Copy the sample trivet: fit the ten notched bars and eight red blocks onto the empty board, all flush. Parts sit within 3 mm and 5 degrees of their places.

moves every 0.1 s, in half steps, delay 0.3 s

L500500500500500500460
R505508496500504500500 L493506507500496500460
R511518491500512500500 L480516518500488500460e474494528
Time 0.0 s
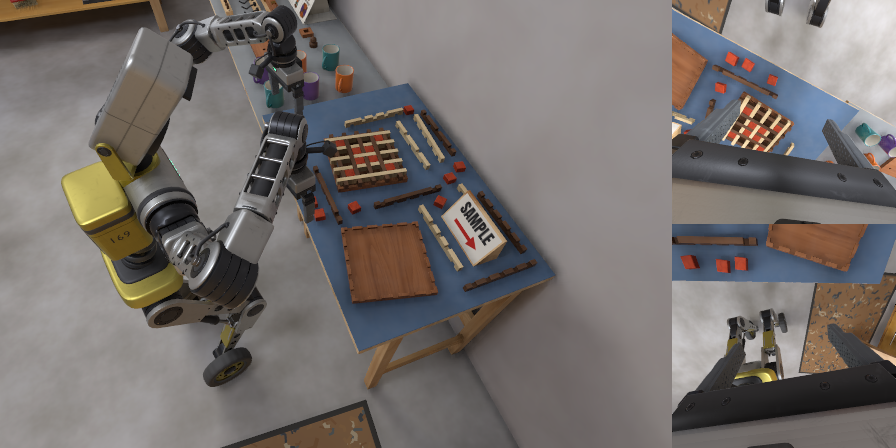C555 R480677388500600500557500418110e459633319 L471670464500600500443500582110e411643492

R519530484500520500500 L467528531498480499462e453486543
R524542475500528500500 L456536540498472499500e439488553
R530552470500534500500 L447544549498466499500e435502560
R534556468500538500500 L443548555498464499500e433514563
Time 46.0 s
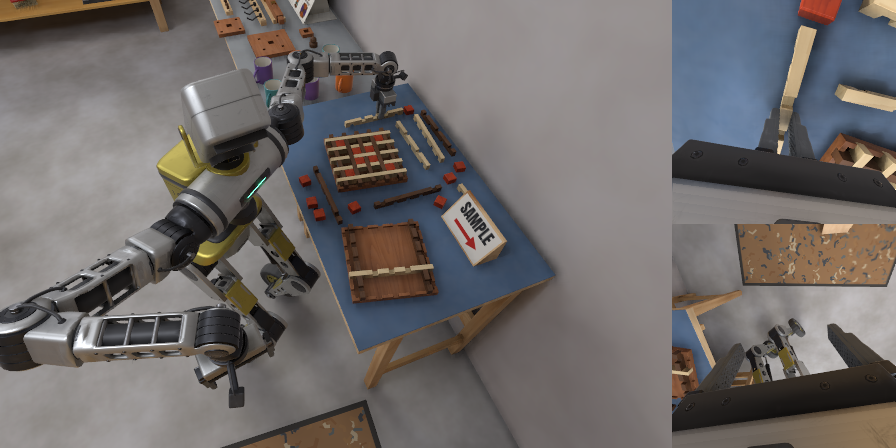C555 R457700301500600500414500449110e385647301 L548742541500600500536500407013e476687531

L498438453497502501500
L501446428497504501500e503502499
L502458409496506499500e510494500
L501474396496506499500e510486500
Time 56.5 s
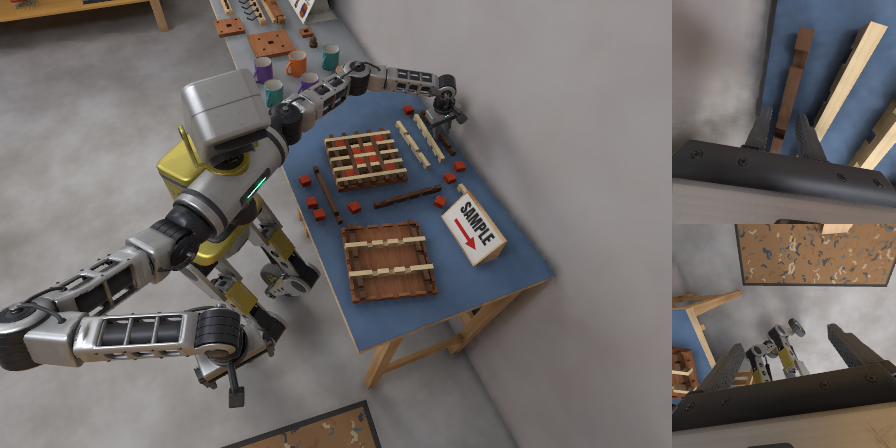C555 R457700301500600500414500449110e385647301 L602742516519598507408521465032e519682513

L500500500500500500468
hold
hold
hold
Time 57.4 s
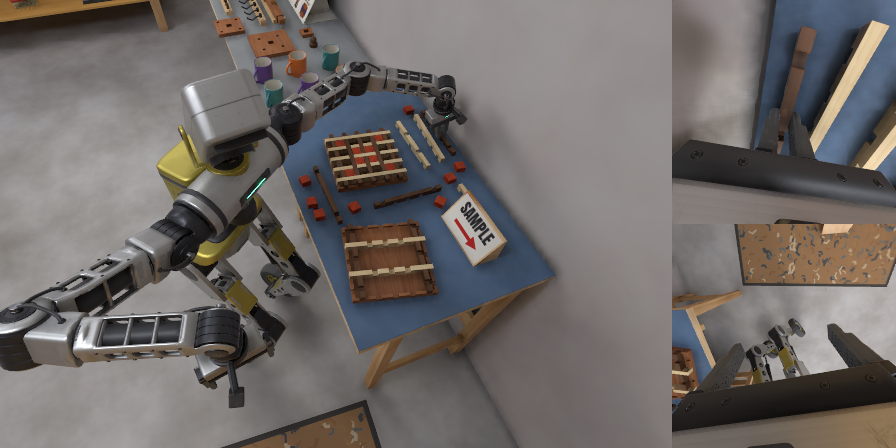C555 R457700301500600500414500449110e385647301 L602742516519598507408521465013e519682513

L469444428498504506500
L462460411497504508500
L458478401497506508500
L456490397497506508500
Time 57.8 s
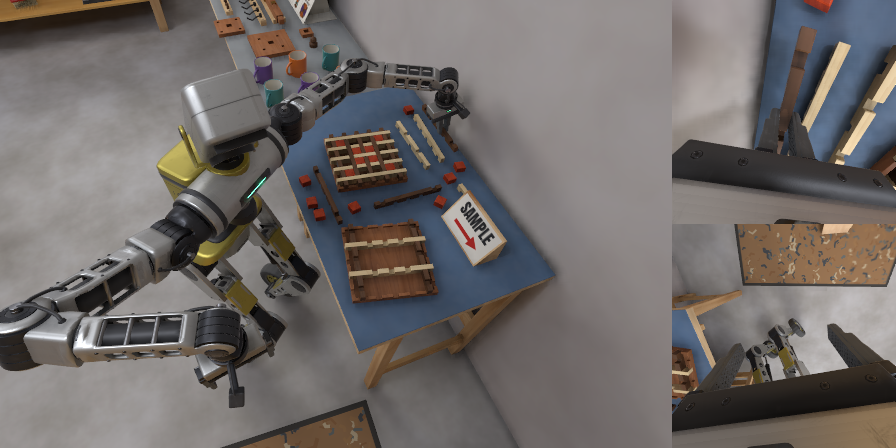C555 R457700301500600500414500449110e385647301 L600731511519598506408520466013e518680514

Re500502500 L455500396498506511500e510492492
L454502393498506511500
L456502395496506509500
L455504396496506509500
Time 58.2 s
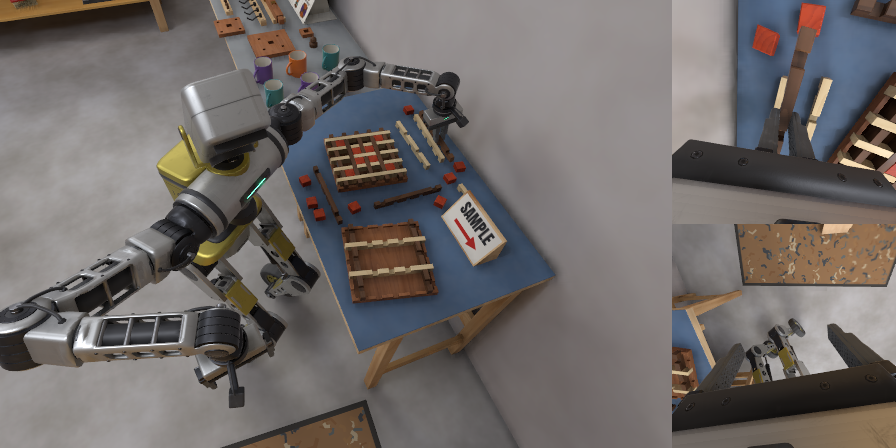C555 R457700301500600500414500449110e385647301 L590725488513599504406514470013e517679514

L455504396496504509500
L455502396497504508500
L455502396499506509500
L455502396499506509500
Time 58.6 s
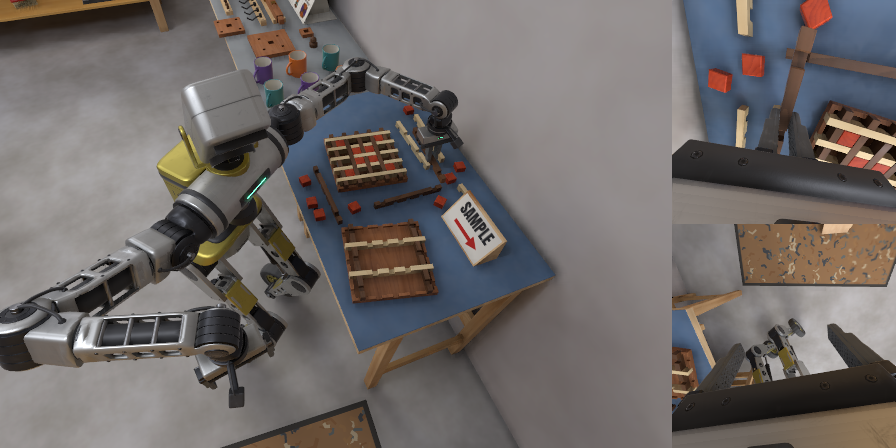C555 R457700301500600500414500449110e385647301 L581726468508600502404508473013e521679511

L455502396496506509500e537488450
L456502397496506509500
L456500397497506508500
L455502396499506509500
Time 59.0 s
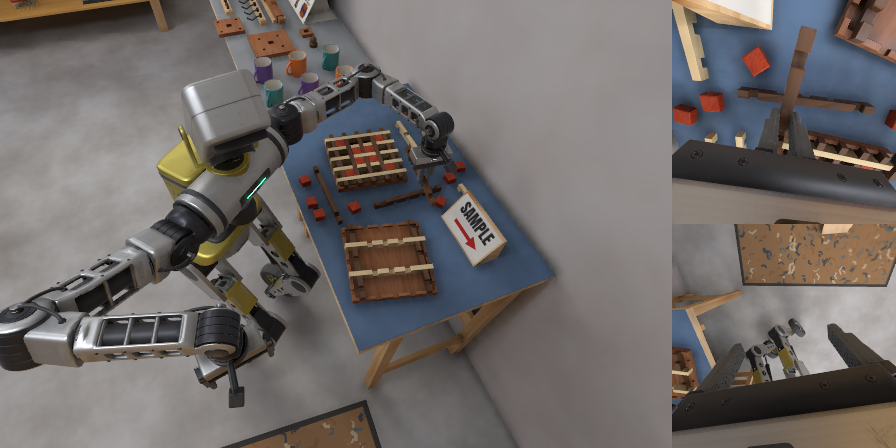C555 R457700301500600500414500449110e385647301 L572726446502600501403502477013e528678503

L455502396499506509500
L456502397497504508500
L456502397497504508500
L455502399497506508500
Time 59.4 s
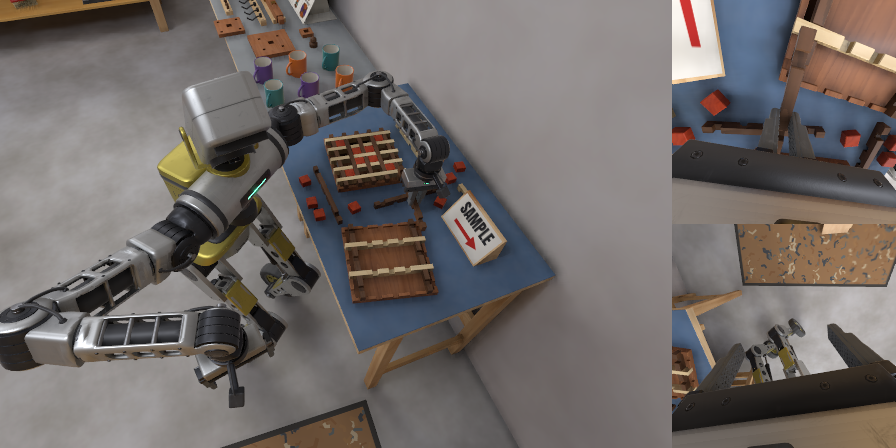C555 R457700301500600500414500449110e385648301 L562727424495600499402495481013e536676490

L456504402499506509500
L460508407499504509500
L464512417498504506500
L471516432497504505500
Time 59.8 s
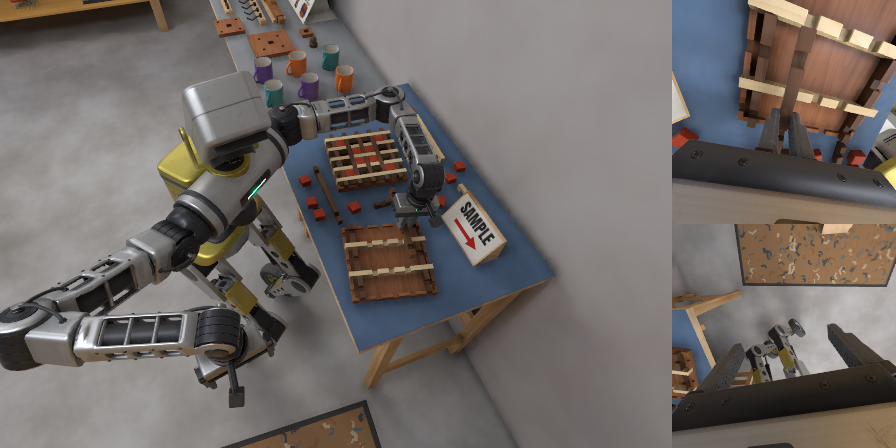C555 R457700301500600500414500449110e385648301 L552727402489599499402489485013e542676473

L481518453498502503500
L488520472499502502500
L493514488
hold
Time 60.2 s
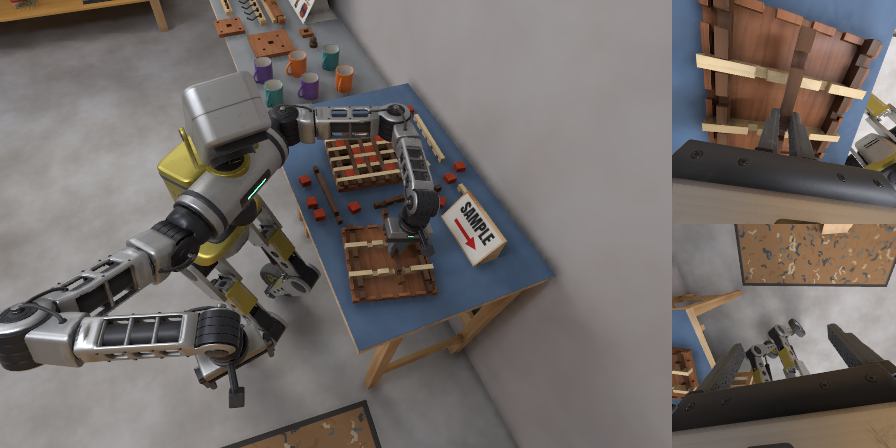C555 R457700301500600500414500449110e385648301 L545729385484599498402484488013e544678457

hold
hold
L502504501
L501508503e501498503
L501512503500498500500e501500503
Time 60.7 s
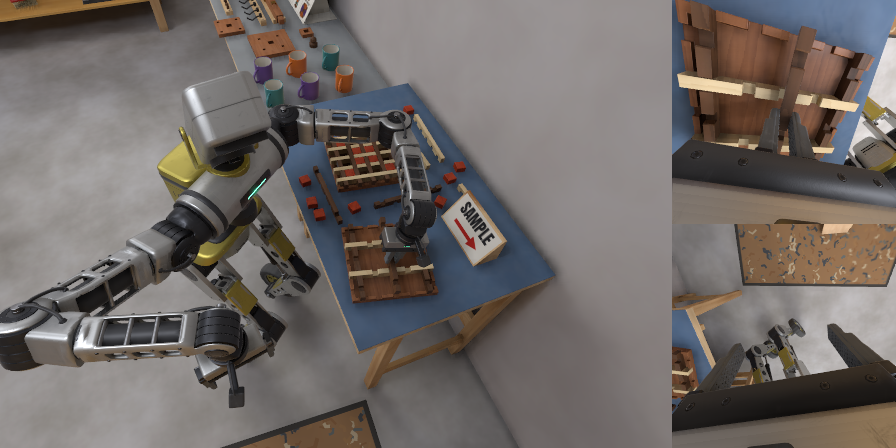C555 R457700301500600500414500449110e385648301 L543732381483599498402483489013e544680454

L499512502e499498504
L499514502e501506498
L500508500e499504497
L500508500
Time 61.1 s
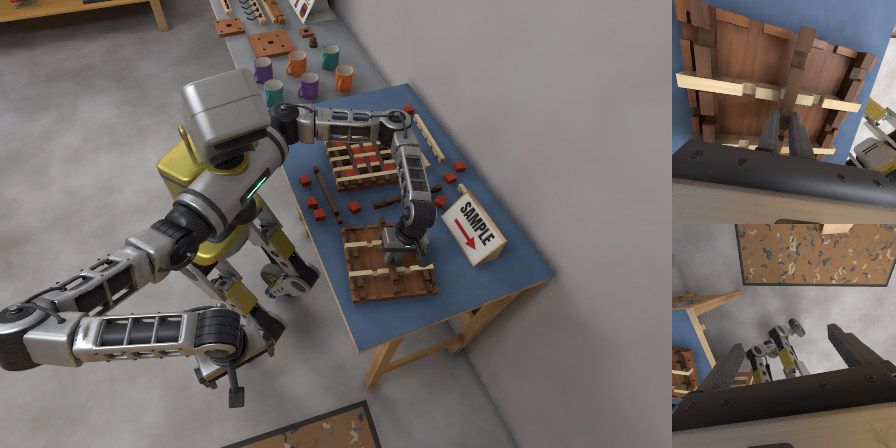C555 R458700301500600500414500449110e385647301 L543733381483599498402483489013e544679454

L503506499
L503504499
L502506501499500497500
L500508500502500494500
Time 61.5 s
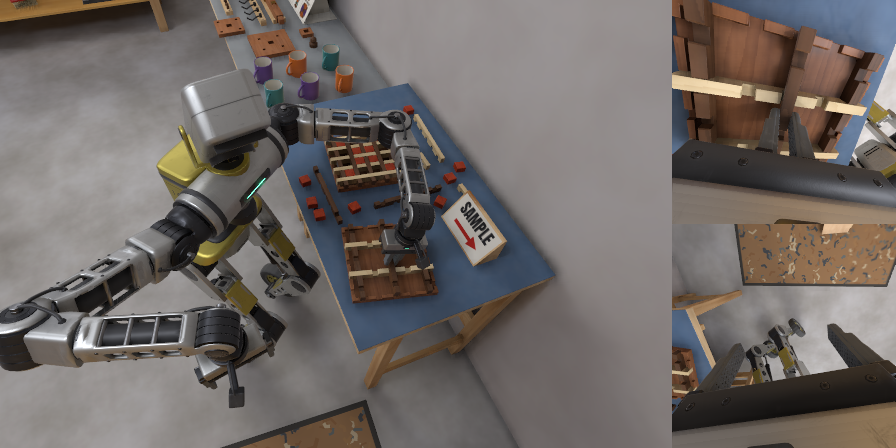C555 R457700301500600500414500449110e385648301 L543736381483599498402483488013e544680454

L502506501502500494500
L504502501500500493500
L504502501501500491500
L504504501501500491500
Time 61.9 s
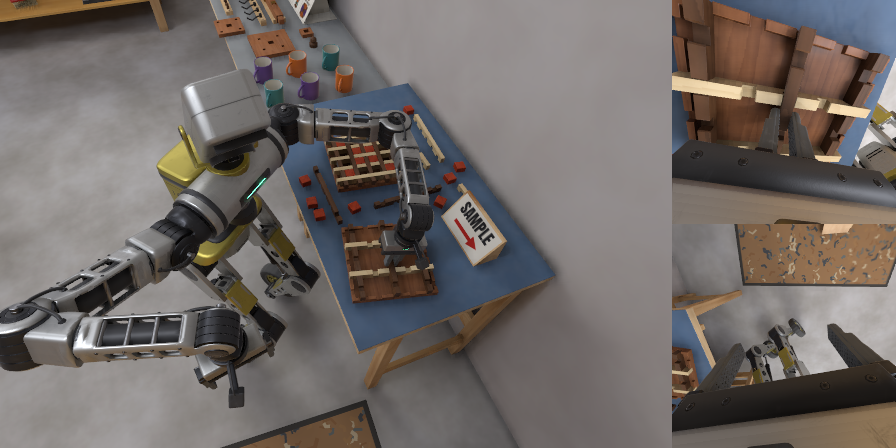C555 R457700301500600500414500449110e385647301 L543737381485599498402485488013e544681454

L504506501501500488500
L504508501501500488500
L502506501501500488500
L502504501502500489500
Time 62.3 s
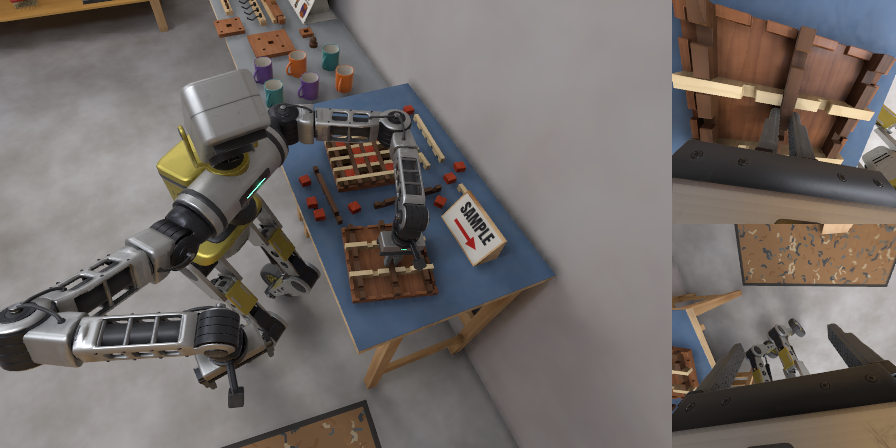C555 R457700301500600500414500449110e385647301 L543737381490599499401490488013e544680454

L500506500501500491500
L500506500
hold
hold
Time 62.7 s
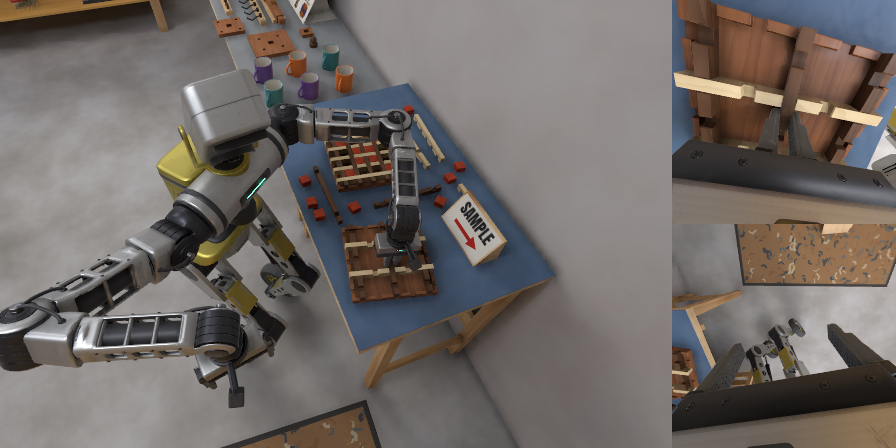C555 R457700301500600500414500449110e385647301 L543739381498600500401498488013e544679454

L500500500
hold
hold
hold
L500500500500500500519
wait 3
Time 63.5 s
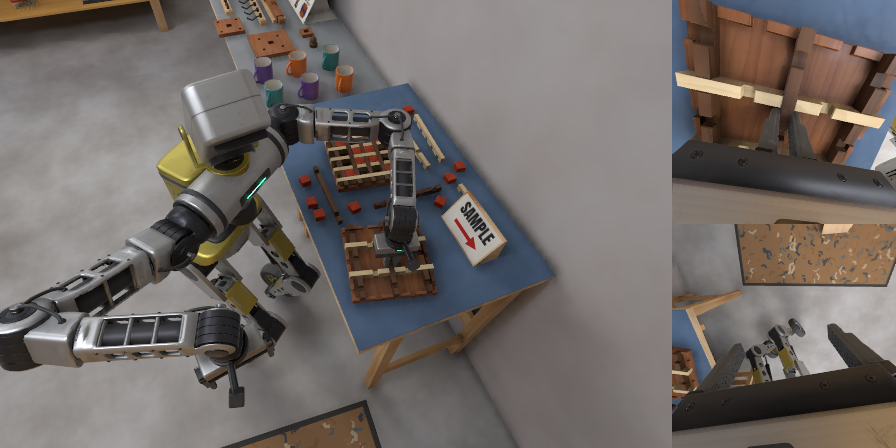C555 R457700301500600500414500449110e385647301 L543739381500600500401500488013e544679454

L500498500
L501482503
L503464509
L507448529500498500500
L512440550500496500500
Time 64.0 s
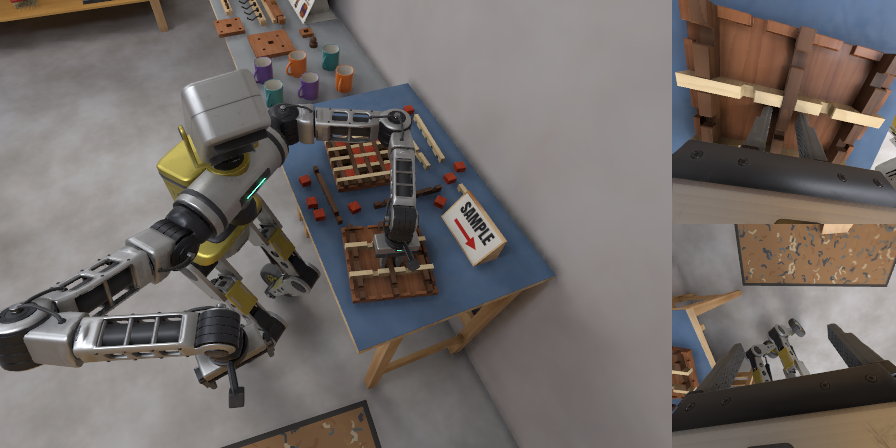C555 R457700301500600500414500449110e385647301 L543739381500600500401500488032e544679454

L521448575500494500500
L526464593502494501500
L529482602502494501500
L530492605500494500500
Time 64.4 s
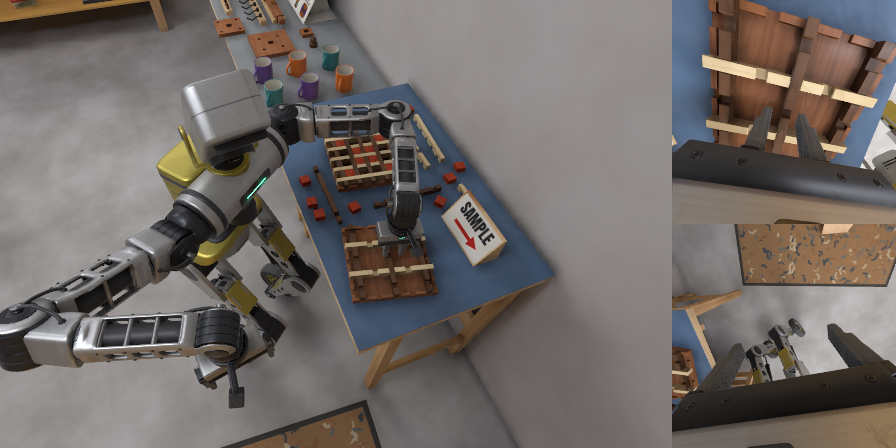C555 R457700301500600500414500449110e385647301 L545727389501600499401500486032e543674464

L529502607500494500500
L529506607502494501500
L529508607502494501500
L530506605502494501500
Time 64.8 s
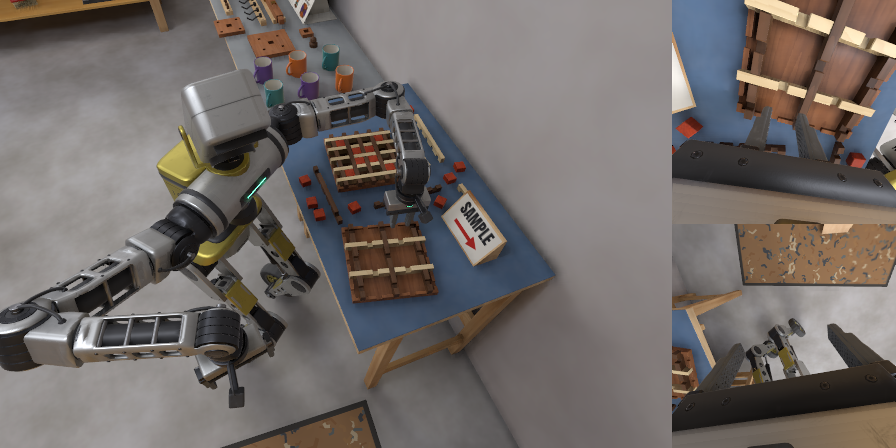C555 R457700301500600500414500449110e385647301 L551723408500600499402500482032e540674480

L530506605502494501500
L530506605501494498500
L530506608501492498500
L529506607500492500500
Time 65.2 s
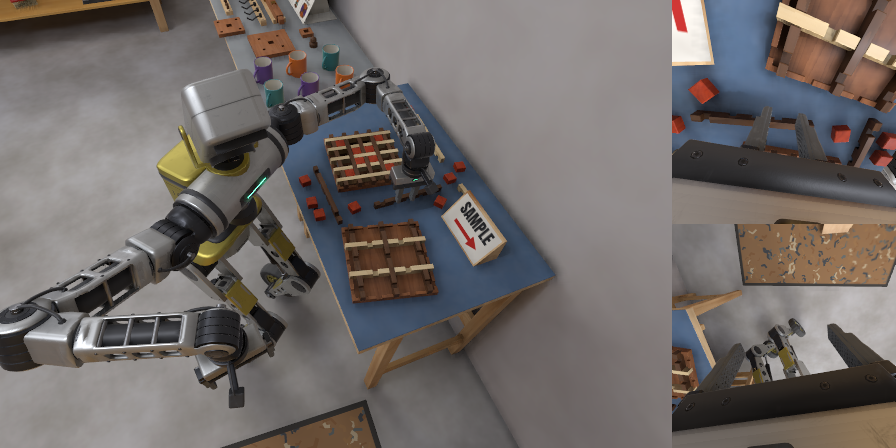C555 R457700301500600500414500449110e385648301 L557725431500600499402500478032e532677498

L530506605502494501500
L530506605502494501500
L530508605500494500500
L530508605500494500500
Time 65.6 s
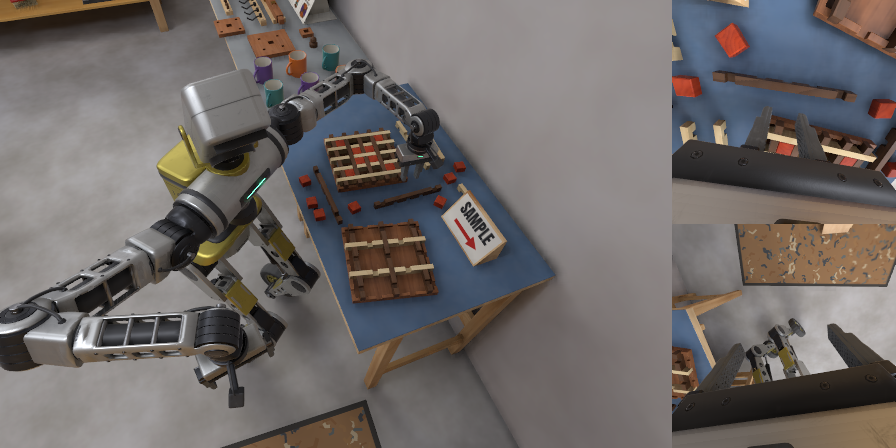C555 R457700301500600500414500449110e385647301 L563726454500600499404500473032e521679512

L528510604501494498500
L529512600501494498500
L525514587502494501500
L521518572502496501500
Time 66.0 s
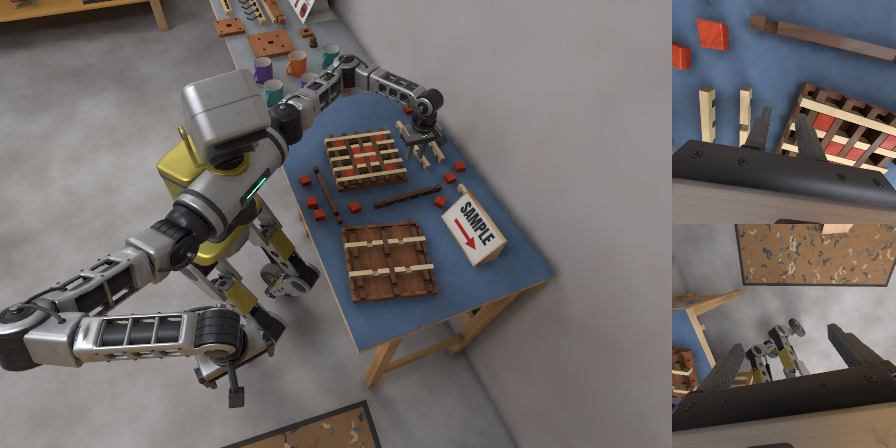C555 R457700301500600500414500449110e385647301 L570728476500600499405499469032e512680519

L514522551501496498500
L509522533
L504514515
hold
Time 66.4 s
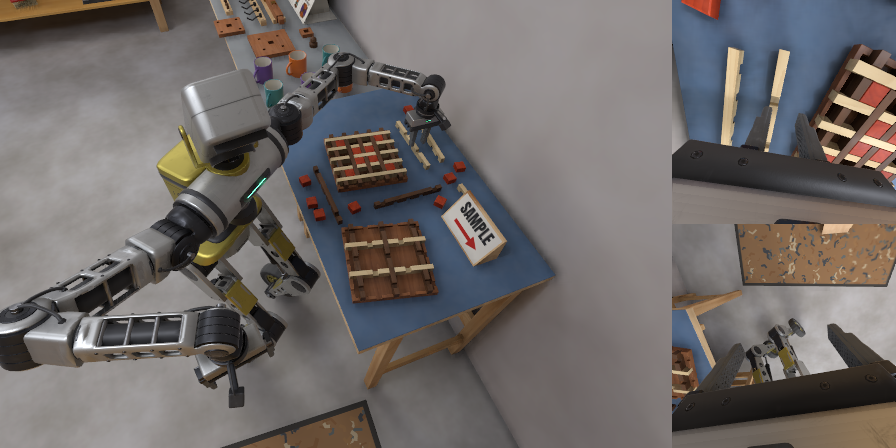C555 R457700301500600500414500449110e385647301 L575731495499600500406499465032e508680521

hold
hold
L500520500
L500538500
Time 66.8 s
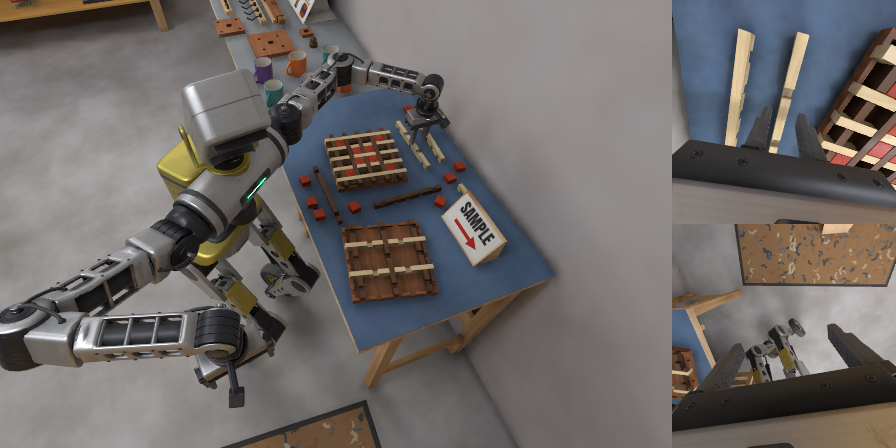C555 R457700301500600500414500449110e385647301 L576734499500600500407500464032e507680522

L499542502
L500532500
L500518500
hold
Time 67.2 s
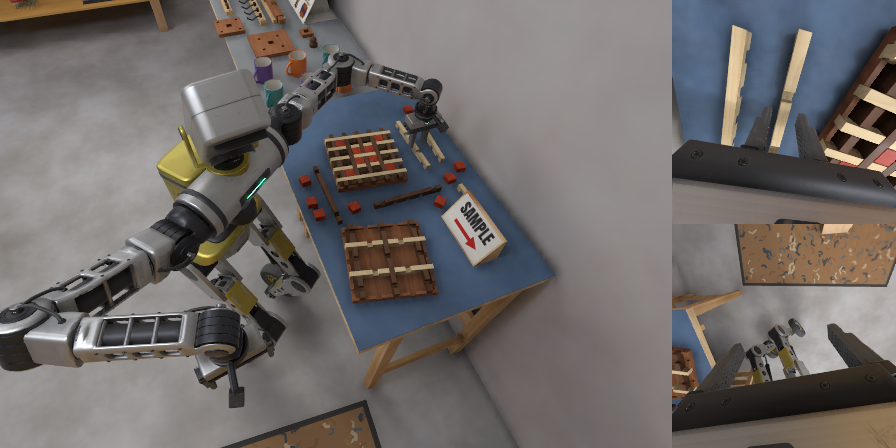C555 R457700301500600500414500449110e385647301 L576739499500600500407500464032e507681522

L500502500
hold
L500500500499500502468
hold
L500500500500500500500
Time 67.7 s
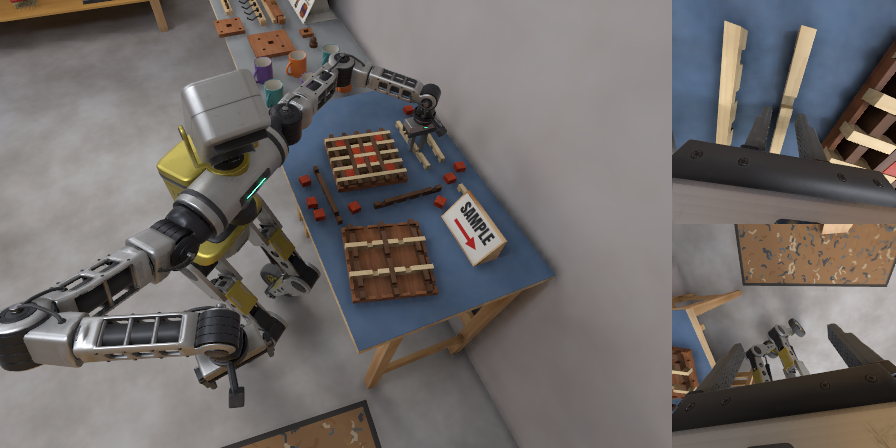C555 R457700301500600500414500449110e385647301 L576742500500600500407500464032e508681521

hold
L500496500
L499478497
L498458489500496500500
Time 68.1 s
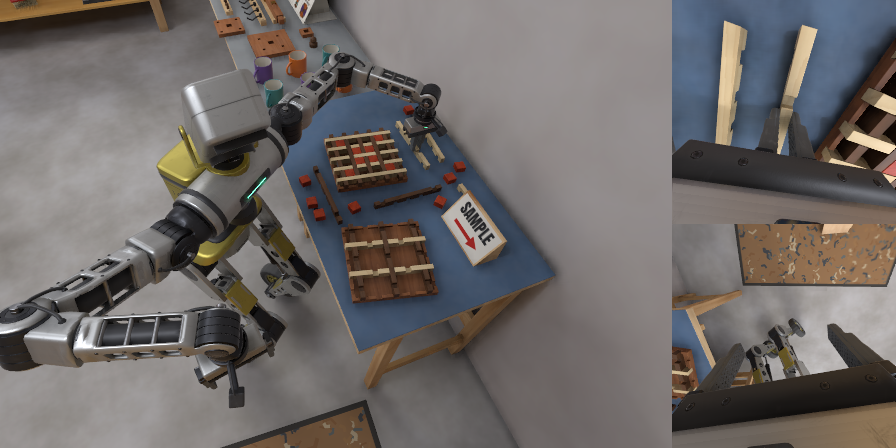C555 R457700301500600500414500449110e385647301 L576742499500600500407500464013e508681521

L491442470499490502500
L486434447499482502500
L479444420498474503500
L476460401499468504500
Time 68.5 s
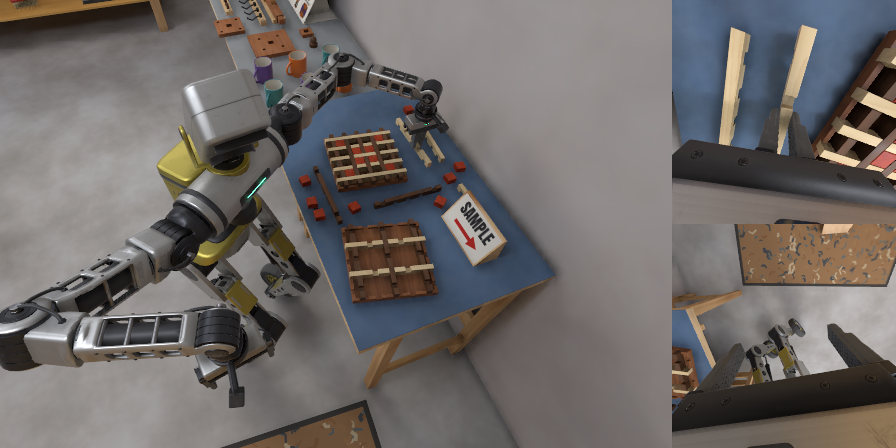C555 R457700301500600500414500449110e385647301 L576736498500600500407500462013e508681521

L472478391498464506500
L472490389497462505500
L472498389495460504500
L472502389495460504500
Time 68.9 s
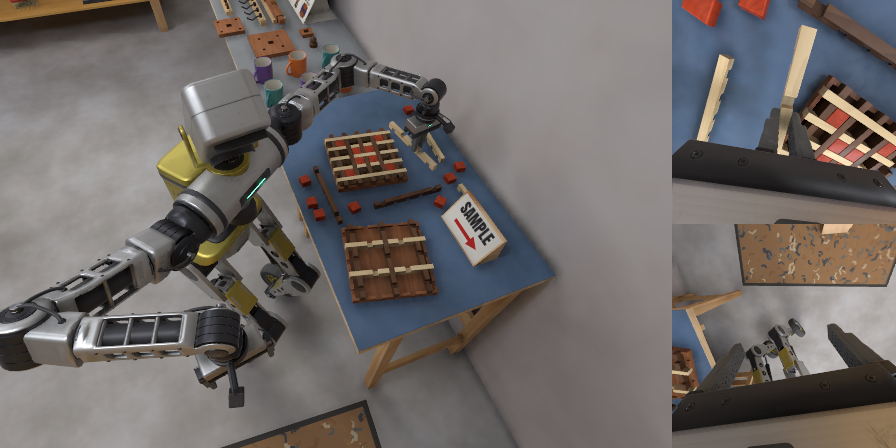C555 R457700301500600500414500449110e385647301 L571726480498600499417498444013e511680519

L470502388495462504500e542496463
Re498496499 L472502389495462504500e544494457
Re499498502 L472502389495462504500e544494453
L473502387495462504500
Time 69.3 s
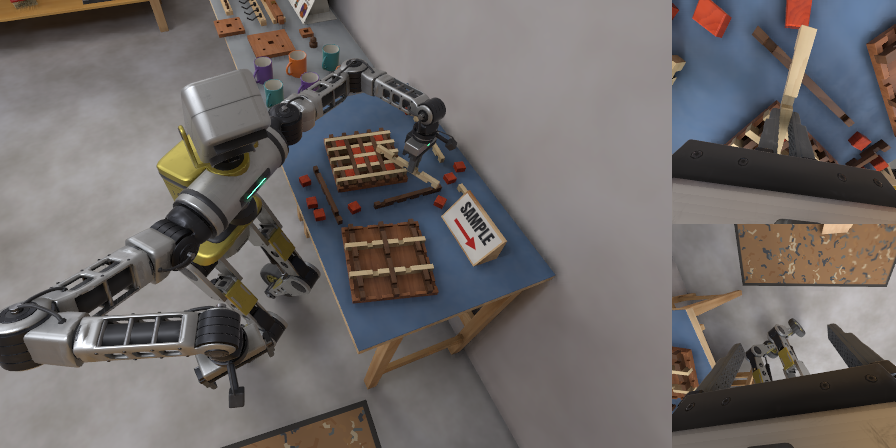C555 R457700301500600500414500449110e385647301 L565725456496600495436493423013e519680513

L473500387494462501500
L473500387494460501500
L473502387494460501500
L472504389494462501500
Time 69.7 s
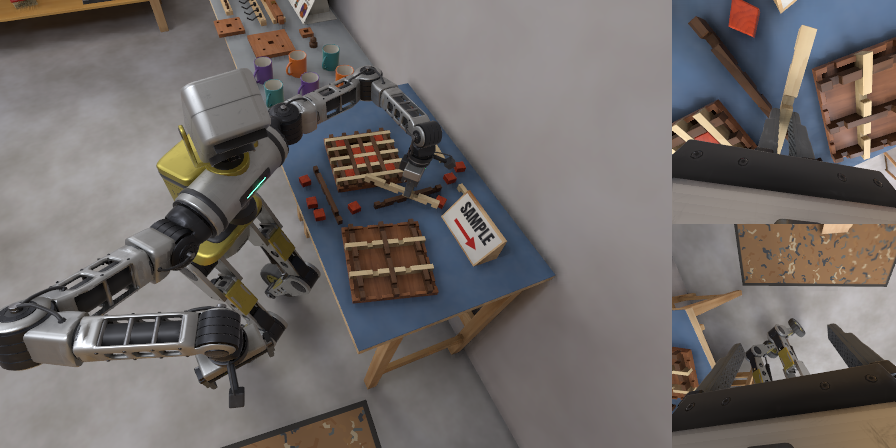C555 R457700301500600500414500449110e385647301 L559726432495599491460490409013e528679503

L474504393494462501500e533496423
L476506397494464501500e529492418
L480510409494468501500
L483516425496474499500
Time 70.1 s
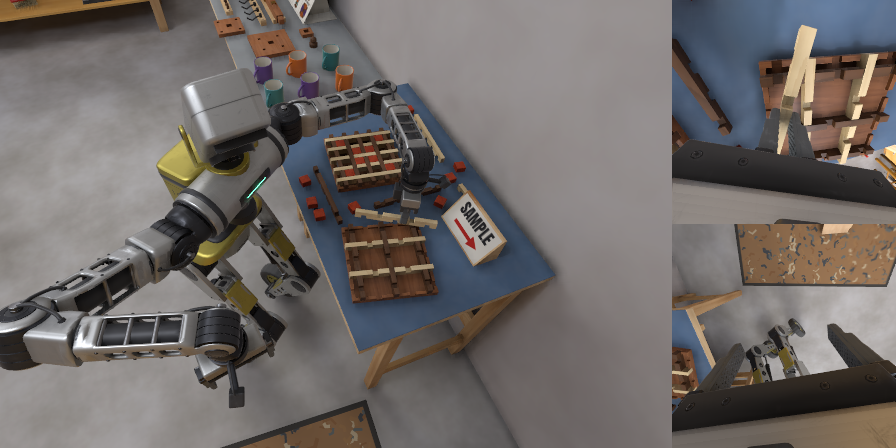C555 R457700301500600500414500449110e385647301 L552727406498599486490486401013e539680484

L487518448497482501500
L493520468498490499500
L497514486498494499500
hold
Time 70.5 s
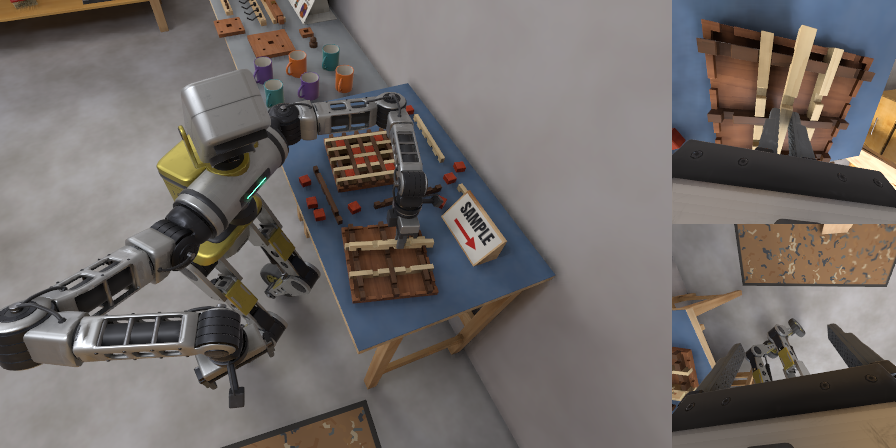C555 R457700301500600500414500449110e385647301 L549729390501599483508483402013e542679473

hold
hold
L500500500
L500504500
L497510501
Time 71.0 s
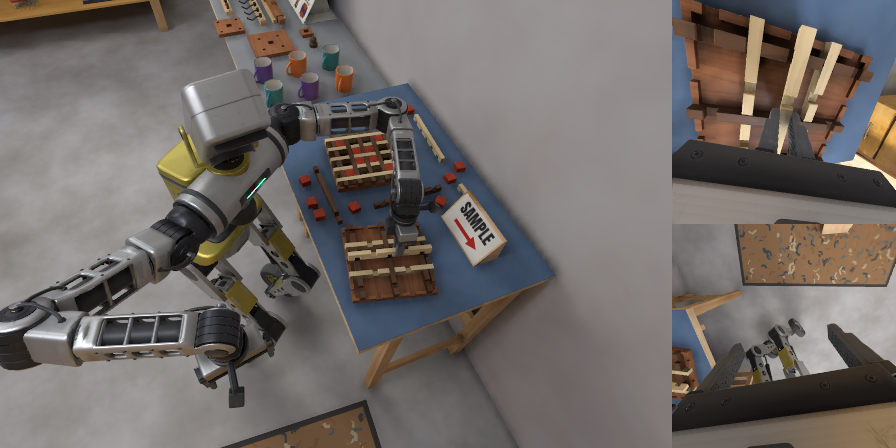C555 R457700301500600500414500449110e385647301 L548731387502598482512482402013e543681469

L497512501
L500510500
L500510500
L500512500
L500510500
